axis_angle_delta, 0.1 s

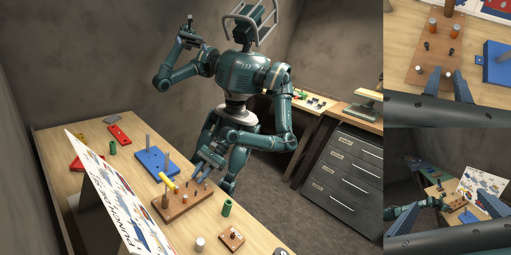R 356 -111 459, 66 72 -21, 75 -65 14, 110. L 611 166 43, 67 -14 -73, -20 -98 0, 24. Base. Camera 1111 440 594, -72 -48 -50, -60 79 11

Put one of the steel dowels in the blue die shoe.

left position: 0.0 0.0 0.0; gripper: 0.0
